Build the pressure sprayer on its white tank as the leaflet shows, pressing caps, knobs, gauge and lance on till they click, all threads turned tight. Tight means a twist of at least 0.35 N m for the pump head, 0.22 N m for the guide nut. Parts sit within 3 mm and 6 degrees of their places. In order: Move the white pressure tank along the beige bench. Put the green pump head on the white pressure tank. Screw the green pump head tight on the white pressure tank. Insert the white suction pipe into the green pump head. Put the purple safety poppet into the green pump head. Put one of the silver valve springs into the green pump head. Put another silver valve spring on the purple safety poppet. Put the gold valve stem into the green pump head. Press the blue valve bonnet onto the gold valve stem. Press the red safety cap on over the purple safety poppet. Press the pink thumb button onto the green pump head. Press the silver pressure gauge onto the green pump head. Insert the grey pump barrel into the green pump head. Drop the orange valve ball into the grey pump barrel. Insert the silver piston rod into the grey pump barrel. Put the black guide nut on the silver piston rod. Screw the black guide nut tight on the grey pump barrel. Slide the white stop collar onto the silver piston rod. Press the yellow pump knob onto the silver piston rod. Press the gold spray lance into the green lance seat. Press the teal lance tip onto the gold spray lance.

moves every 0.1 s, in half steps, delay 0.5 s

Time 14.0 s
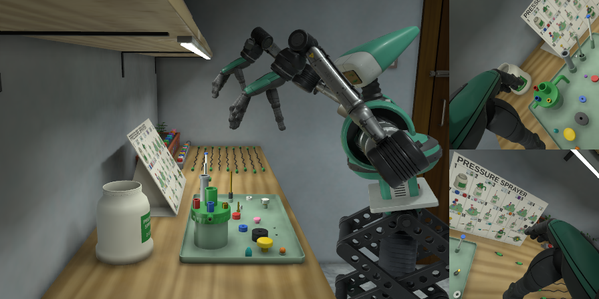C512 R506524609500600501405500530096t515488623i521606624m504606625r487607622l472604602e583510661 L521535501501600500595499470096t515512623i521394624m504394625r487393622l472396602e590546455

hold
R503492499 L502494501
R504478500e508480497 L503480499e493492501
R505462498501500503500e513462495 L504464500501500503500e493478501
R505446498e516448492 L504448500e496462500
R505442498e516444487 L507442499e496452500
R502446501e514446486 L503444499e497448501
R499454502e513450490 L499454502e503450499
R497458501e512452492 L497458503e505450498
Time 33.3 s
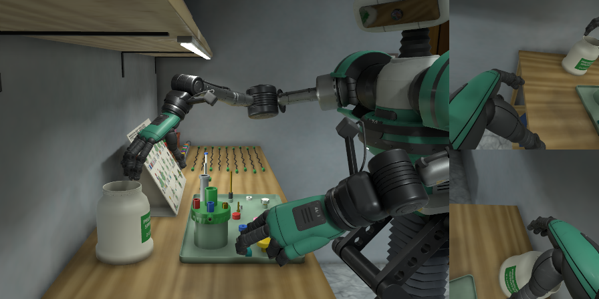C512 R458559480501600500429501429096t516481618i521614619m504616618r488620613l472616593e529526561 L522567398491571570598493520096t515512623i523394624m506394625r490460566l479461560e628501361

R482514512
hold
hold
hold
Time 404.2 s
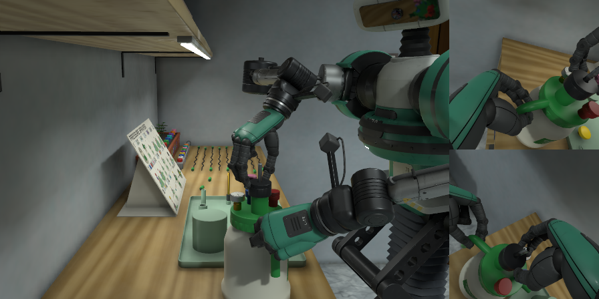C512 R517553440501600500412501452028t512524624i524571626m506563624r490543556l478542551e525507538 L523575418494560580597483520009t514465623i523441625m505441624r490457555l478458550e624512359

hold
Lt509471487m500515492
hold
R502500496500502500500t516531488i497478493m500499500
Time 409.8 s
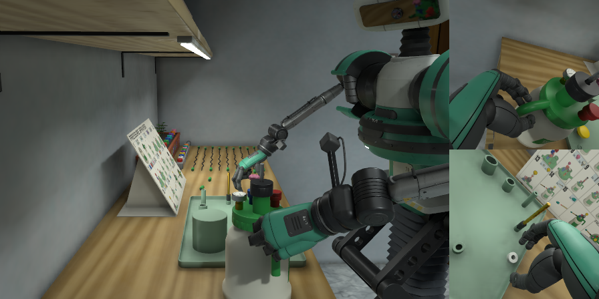C512 R522605594500600500402500481049t514515624i524579626m507578625r490540566l479539559e614509613 L523575419494560580597483520021t515471624i524436626m506435625r490459566l479461559e624512359

R490536498502500501500t500504500i500495500m500495500 L498498495500520500500
R494532500m500499500 L499498497502518501500
R498522499t501513497i499492498m500494498r500500498l500500499 L501498498501512503500
R500510500t500501500i500499500m500499500r500501500l500499500 L501498498499506502500
Rt501511497i499494498m500493498r500500499l500500499
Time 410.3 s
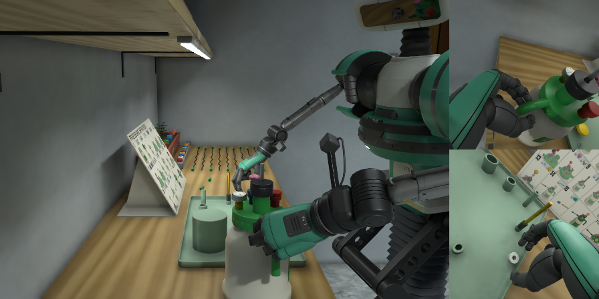C512 R521608593500600500402500481037t515521624i524572626m507574625r490540566l479539559e611510613 L524575419499559580597483514021t515471624i524436626m506435625r490459566l479461559e623515359

Rt499496501i500503501m500500501r500500501l500500501 L500500500
hold
Ri501505501
Rt500502501i500498501m500496501
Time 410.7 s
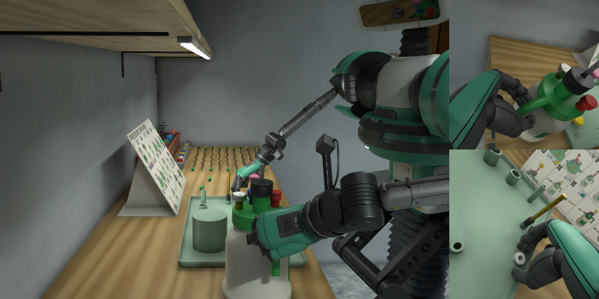C512 R520613593500600500402500481024t516529623i524566625m507569624r490540565l479539559e609513614 L524575418507559580599483504021t515471624i524436626m506435625r490459566l479461559e623520360

R502500501
R502498501t500504500i500496500m500495500
R502500501t500505500i500494500m500494500
Rt500504500i500495500m500494500
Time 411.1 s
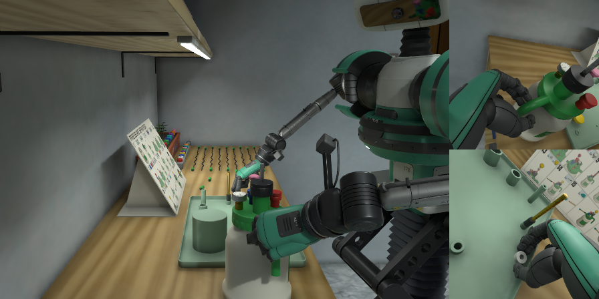C512 R520613593499600500402500481023t515529623i523565625m507567625r490540566l478539560e609513614 L524575418507559580599483503021t515471624i524435626m506435625r490459566l479461559e623520360

Rt500502499i500500499m500498499
Rt500507498i500499499m499497498r500500498l501500498
Rt501512496i499497498m499496497r500500497l501500497
Ri499496499r500500497
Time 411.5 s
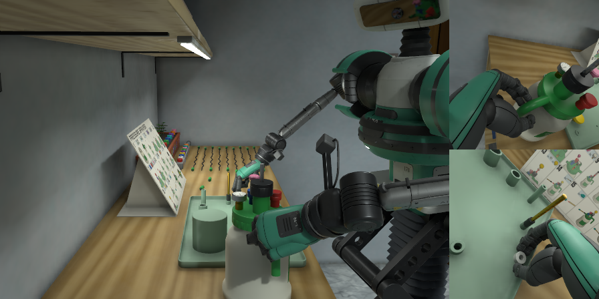C512 R520613593500600500402500481018t515531624i523563625m507563626r490540566l478539560e609513614 L524575418507559580599483503021t515471624i524435626m506435625r490459566l479461559e623520360

Ri499495499m500494498r500500497l501500497
R500498500i499494499r500500497
R500494500r500500497l500500498
R503482493500498500500r500500497l500500498
